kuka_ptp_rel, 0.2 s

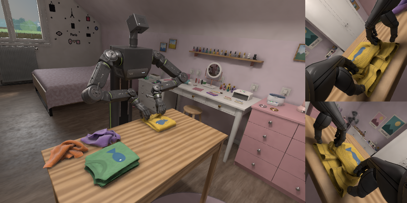R joints 44 45 -106 135 -17 -78 88, 320 -66 834, 20 6 -98, 92 34 21, 36, tips 12 15 104, 18 64 105, 3 64 105, -10 64 102, -23 65 92. L joints 45 47 -107 135 -18 -74 88, 321 73 833, 20 -8 -98, -91 35 -21, 37, tips 12 -14 105, 17 -64 105, 3 -64 105, -11 -64 102, -24 -66 91. Torso joints 762. Base. Camera 1100 -755 1387, -67 64 -37, 67 74 8

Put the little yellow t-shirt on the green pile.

R: PTP_REL {A1 0.25, A2 -0.32, A3 0.24, A4 0.91, A5 3.40, A6 -1.13, A7 -1.42}
R: GRIP(36.5)
L: PTP_REL {A1 0.89, A2 0.03, A3 0.27, A4 1.04, A5 4.78, A6 -0.18, A7 -1.91}
